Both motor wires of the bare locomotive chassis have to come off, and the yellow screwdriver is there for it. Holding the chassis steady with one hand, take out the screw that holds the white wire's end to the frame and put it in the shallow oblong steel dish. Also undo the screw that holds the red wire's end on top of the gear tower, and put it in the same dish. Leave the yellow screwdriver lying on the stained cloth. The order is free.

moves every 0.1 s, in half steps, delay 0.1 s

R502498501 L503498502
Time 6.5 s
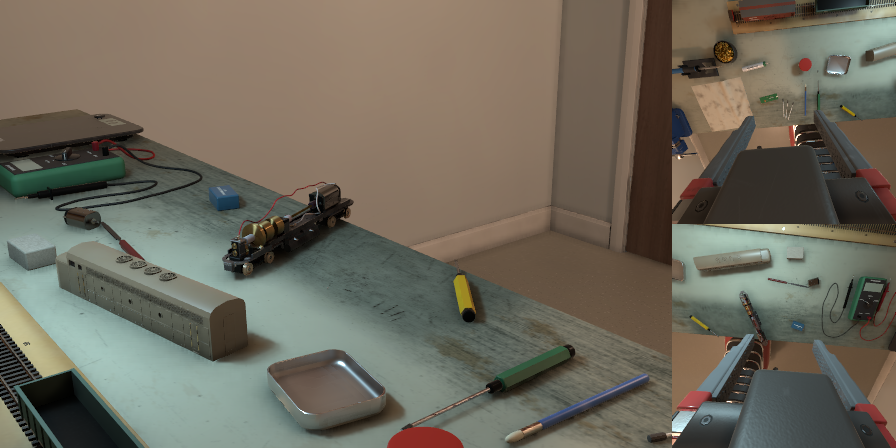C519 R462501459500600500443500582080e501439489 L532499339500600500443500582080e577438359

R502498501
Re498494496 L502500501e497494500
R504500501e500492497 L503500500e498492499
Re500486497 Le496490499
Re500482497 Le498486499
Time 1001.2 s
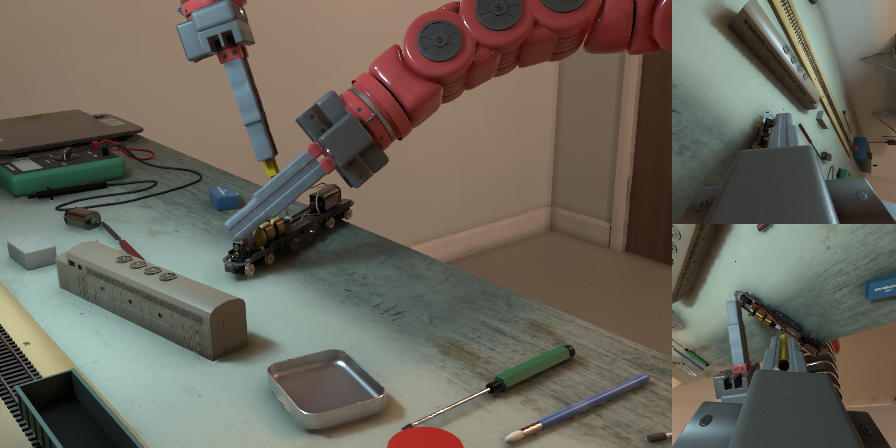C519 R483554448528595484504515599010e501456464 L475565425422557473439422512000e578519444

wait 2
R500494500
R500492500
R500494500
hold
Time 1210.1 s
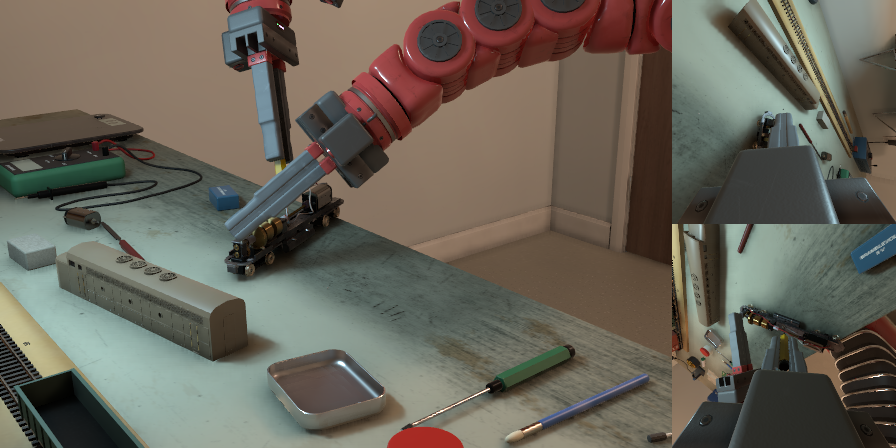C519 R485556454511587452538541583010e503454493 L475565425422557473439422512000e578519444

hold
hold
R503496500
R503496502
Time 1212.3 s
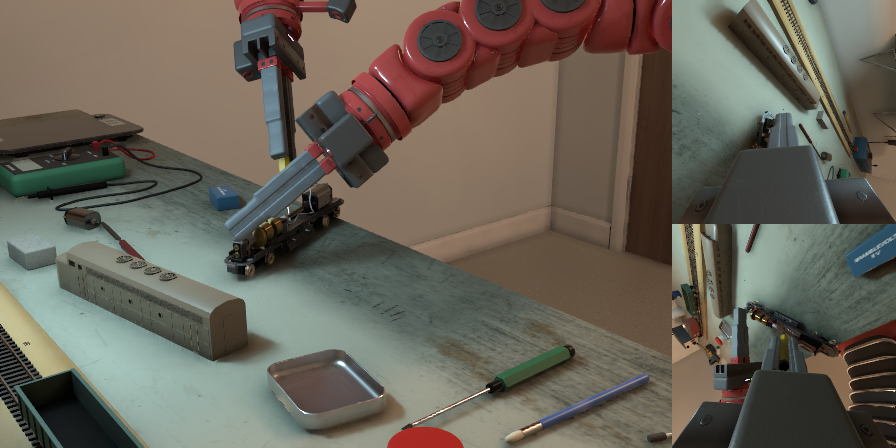C519 R486557458507576435534559573010e504459502 L475565425422557473439422512000e578519444

R503508512471498511500
hold
R503498500
hold
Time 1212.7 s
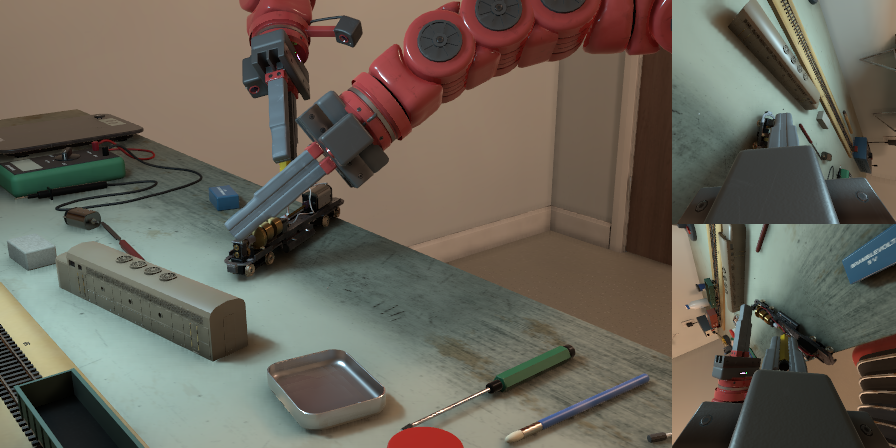C519 R486559460504565424530571563010e505469508 L475565425422557473439422512000e578519444

hold
hold
hold
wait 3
R504498498
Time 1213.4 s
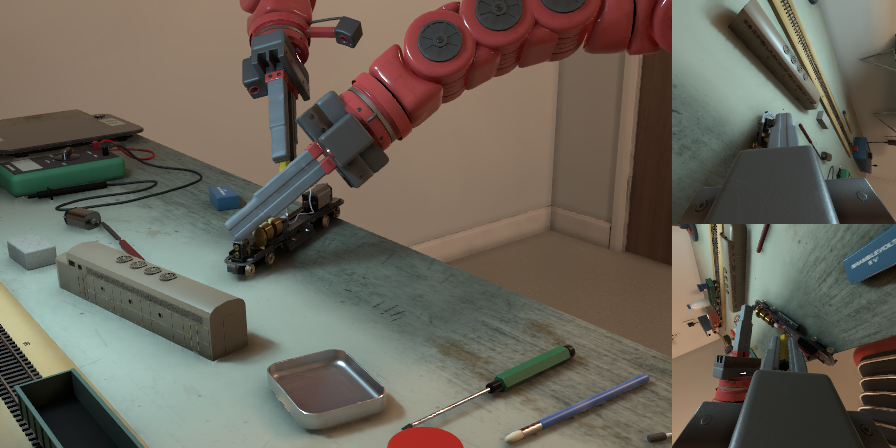C519 R486559460504565424530572563010e505469508 L475565425422557473439422512000e578519444

hold
R505500497
R507500495
hold
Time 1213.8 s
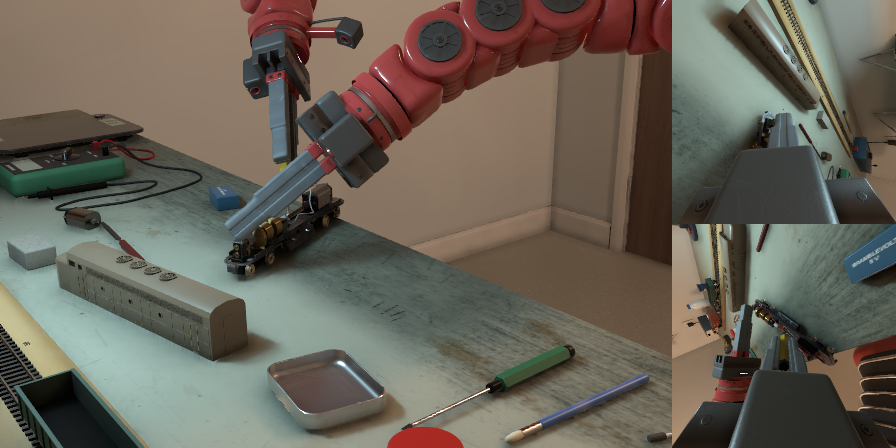C519 R486559460504565424530572563010e505469508 L475565425422557473439422512000e578519444

hold
hold
R503498500
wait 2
R501498498
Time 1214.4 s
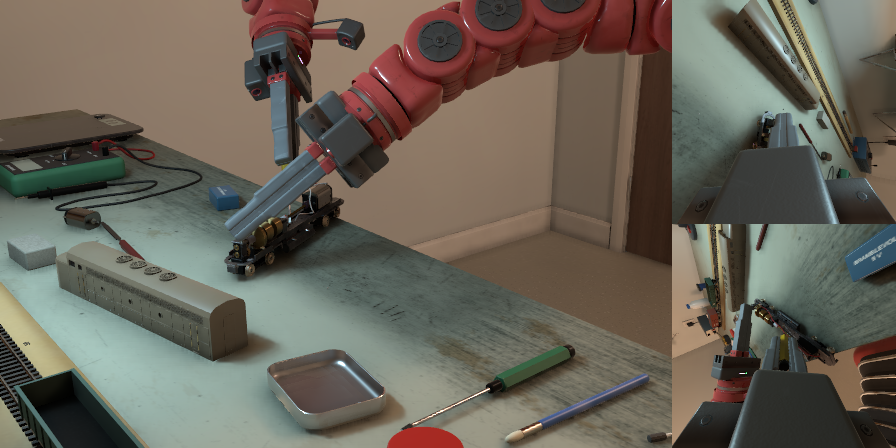C519 R486559459504565424530572563010e505469507 L475565425422557473439422512000e578519444

R501500496
hold
hold
R501500498
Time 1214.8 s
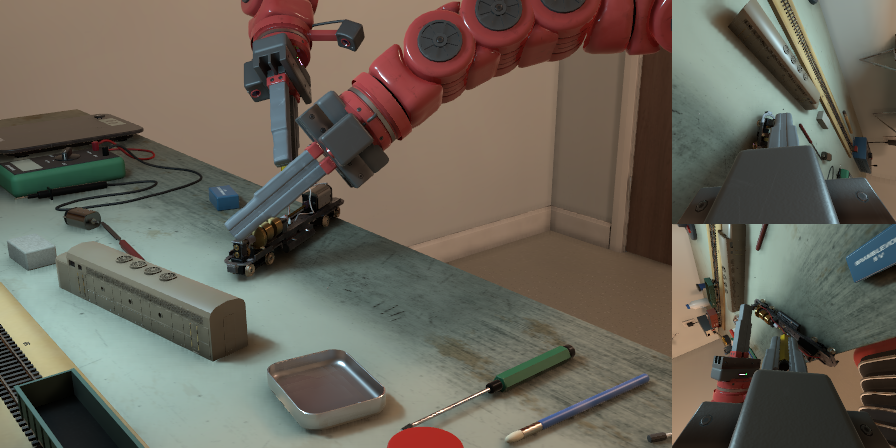C519 R486560459504565424530572563010e505470507 L475565425422557473439422512000e578519444

hold
hold
hold
hold
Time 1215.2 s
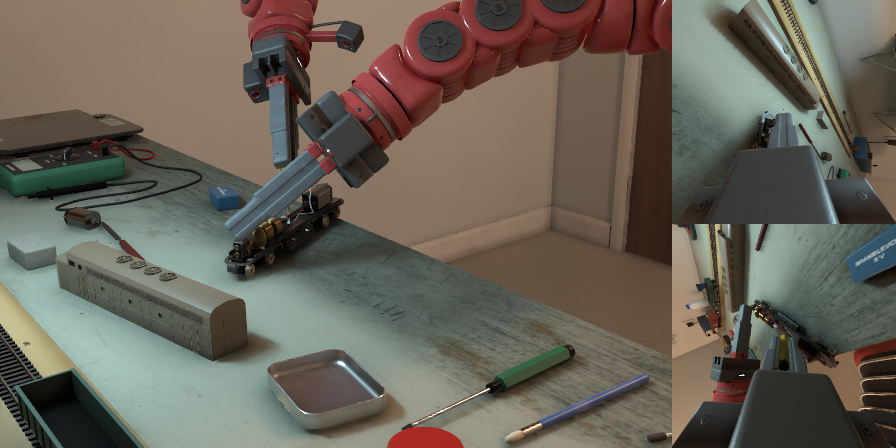C519 R486560459504565424530572563010e505470507 L475565425422557473439422512000e578519444

hold
hold
hold
hold
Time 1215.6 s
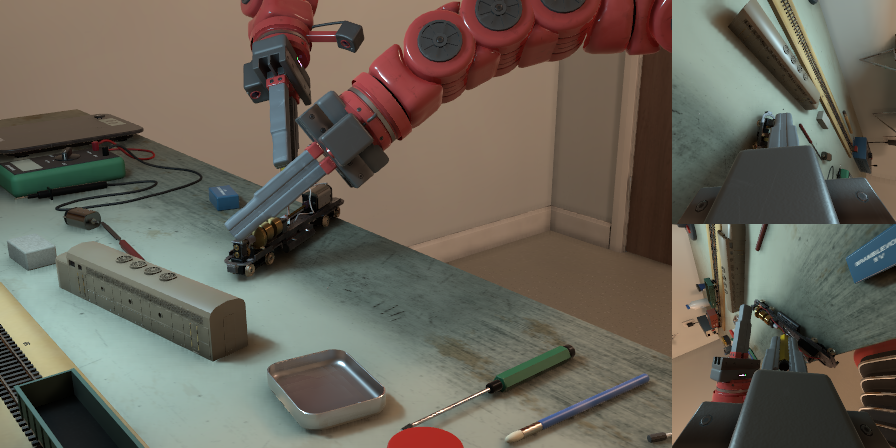C519 R486560459504565424530572563010e505470507 L475565425422557473439422512000e578519444

R503498500
R503500500
hold
hold
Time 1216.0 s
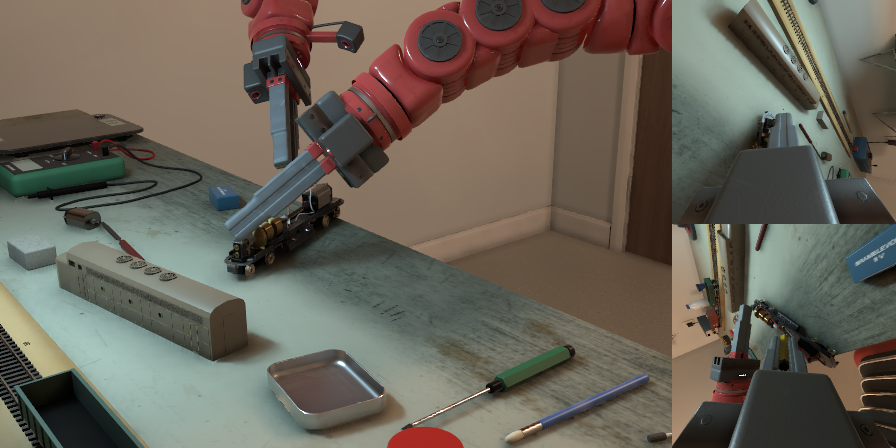C519 R486560459504565424530572563010e505470507 L475565425422557473439422512000e578519444

hold
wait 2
R501498498
hold
hold
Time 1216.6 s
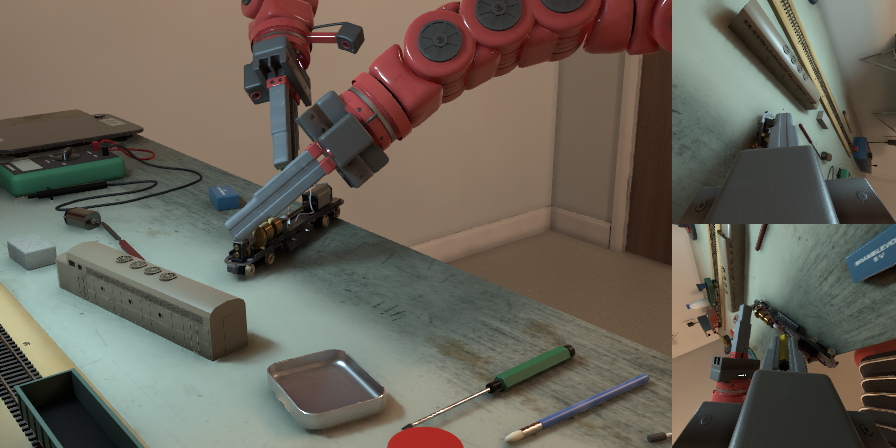C519 R486560459504565424530572563010e505470507 L475565425422557473439422512000e578519444

R501498498
hold
hold
hold
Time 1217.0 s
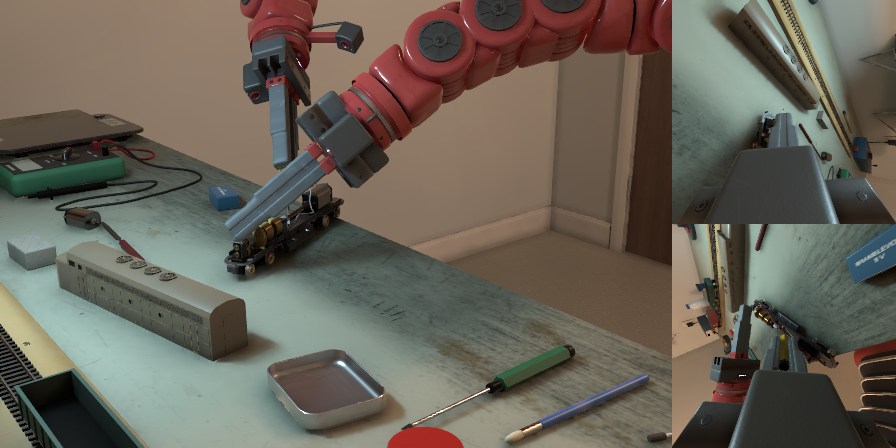C519 R486560459504565424530572563010e505470507 L475565425422557473439422512000e578519444

hold
R500498497
hold
hold
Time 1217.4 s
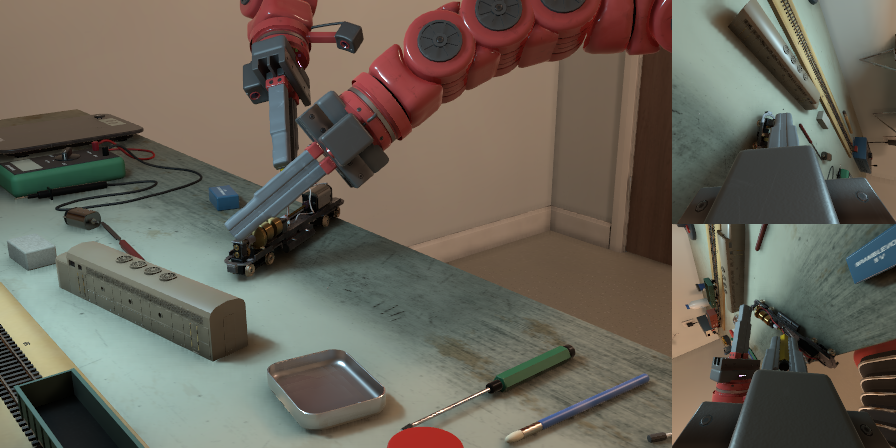C519 R486560459504565424530571563010e505470507 L475565425422557473439422512000e578519444

hold
hold
hold
hold
hold
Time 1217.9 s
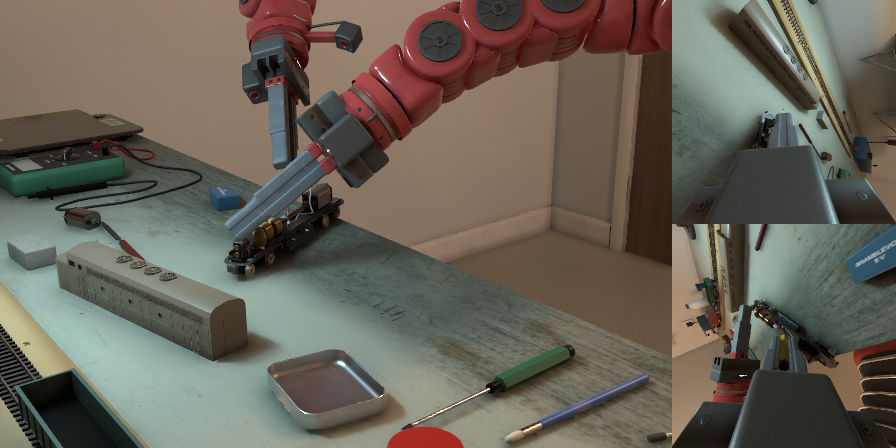C519 R486560459505565424530571563010e504470506 L475565425422557473439422512000e578519444

hold
hold
R501496498
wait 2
R501496498499500502500
hold
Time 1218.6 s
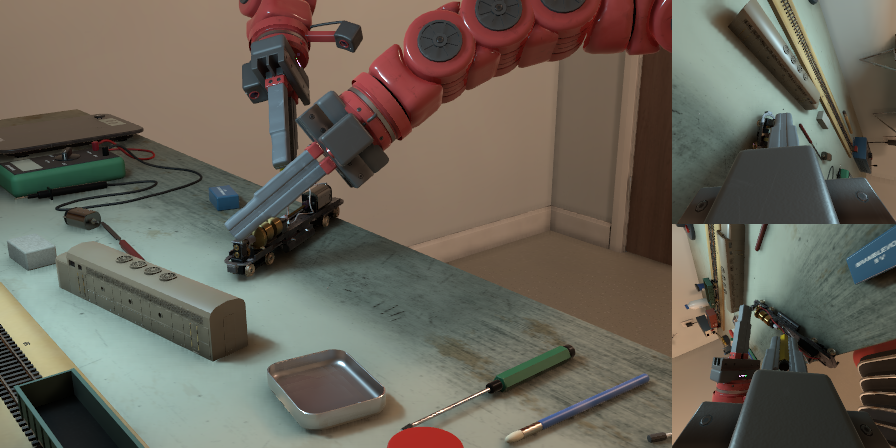C519 R486560459504565424530571563010e504470506 L475565425422557473439422512000e578519444

hold
hold
hold
hold
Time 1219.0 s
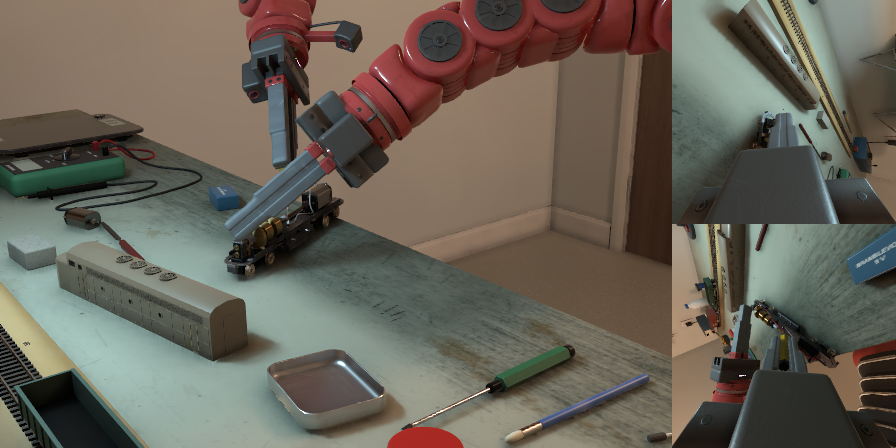C519 R486560459504565424530571564010e505470506 L475565425422557473439422512000e578519444

hold
R502496497
hold
hold
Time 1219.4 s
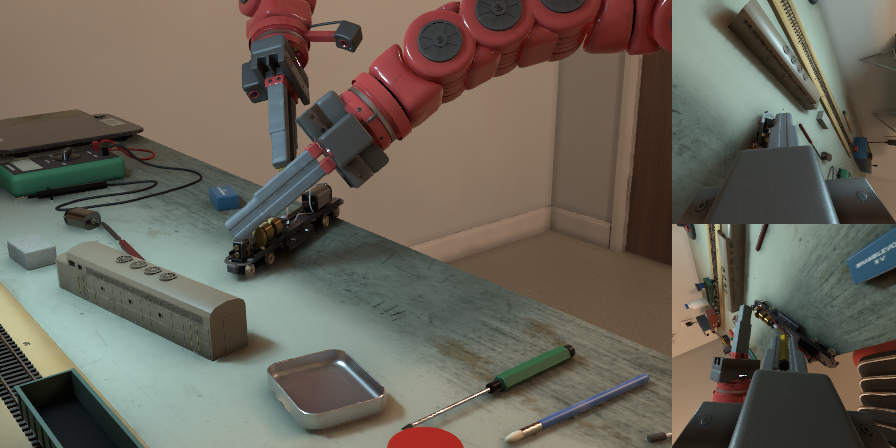C519 R486560459504565424530571563010e505470506 L475565425422557473439422512000e578519444

hold
hold
R501494496
hold
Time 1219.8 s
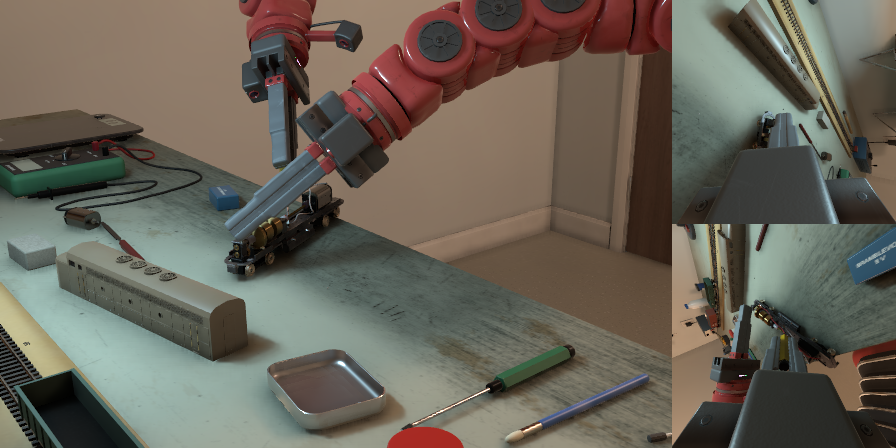C519 R486560459504565425530571564010e505470506 L475565425422557473439422512000e578519444

hold
hold
hold
hold
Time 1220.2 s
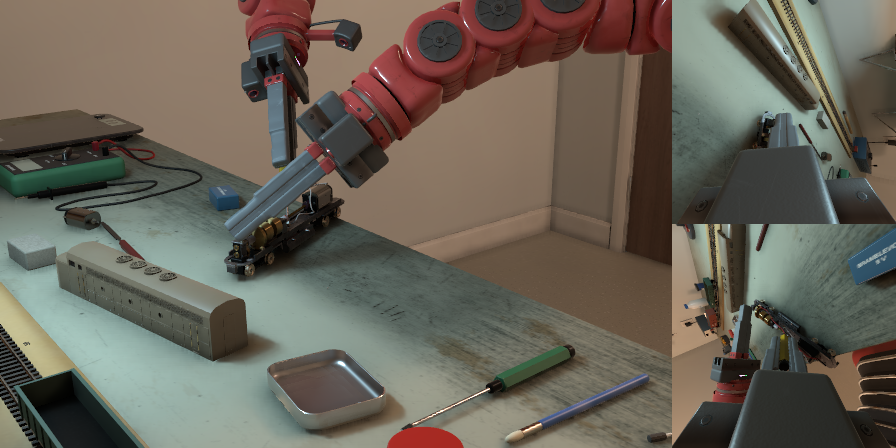C519 R486560459505566425530571564010e504469506 L475565425422557473439422512000e578519444

R501494496
hold
hold
hold
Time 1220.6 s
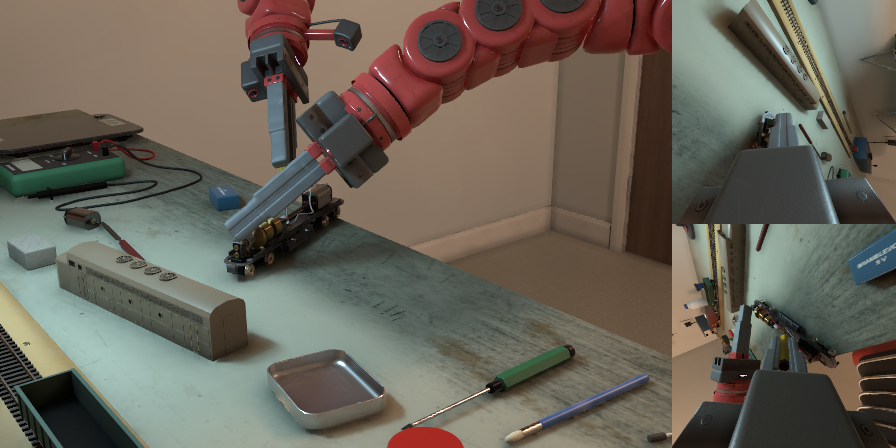C519 R486560458505566425530571564010e504469506 L475565425422557473439422512000e578519444

hold
hold
R502494494
hold
hold
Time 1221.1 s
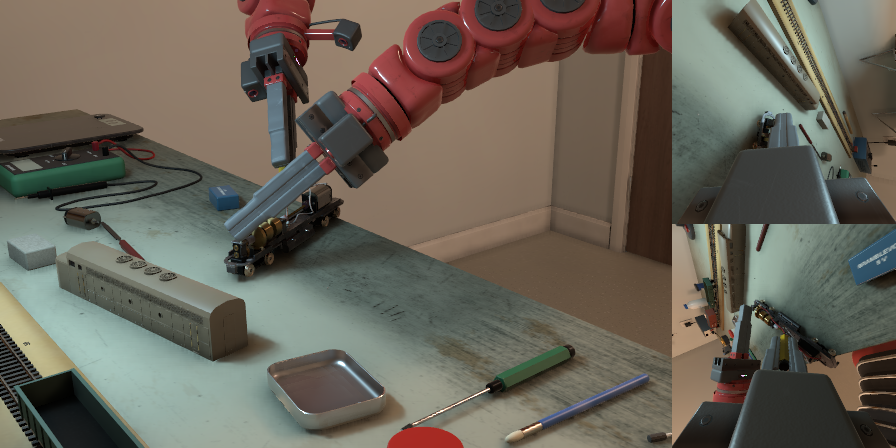C519 R486560458505566425530571564010e504469506 L475565425422557473439422512000e578519444

hold
R501492496
hold
hold
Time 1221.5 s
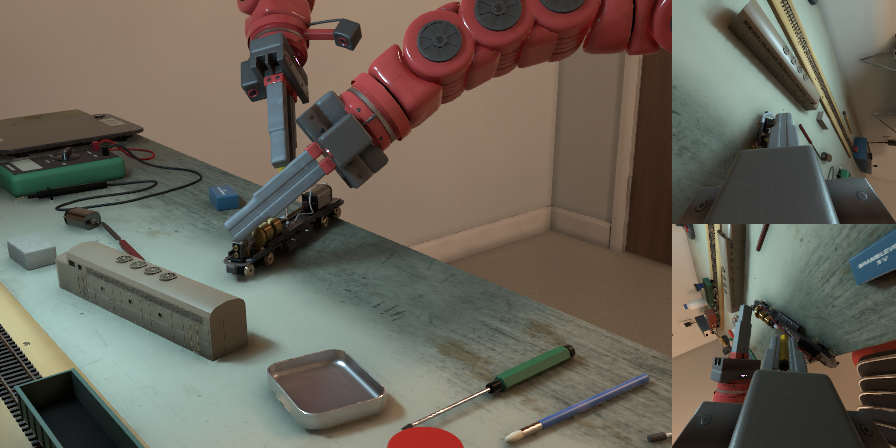C519 R486560458505566425530571564010e504469506 L475565425422557473439422512000e578519444

hold
hold
hold
hold
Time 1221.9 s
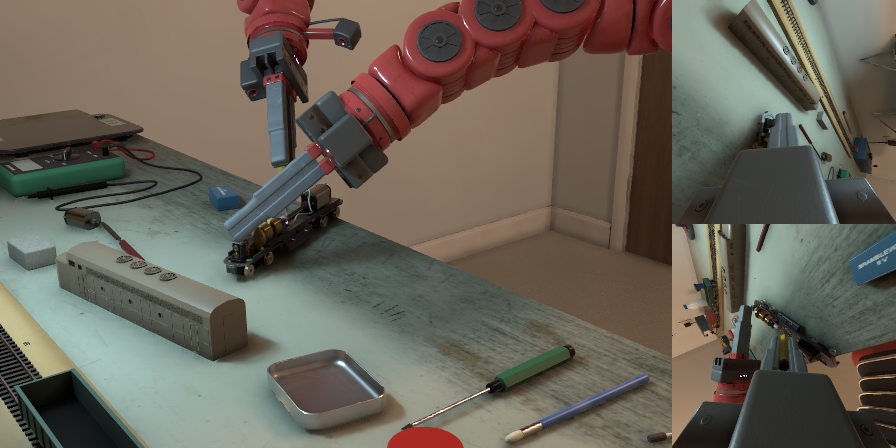C519 R486559458504566425530571564010e504469506 L475565425422557473439422512000e578519444

hold
hold
hold
hold
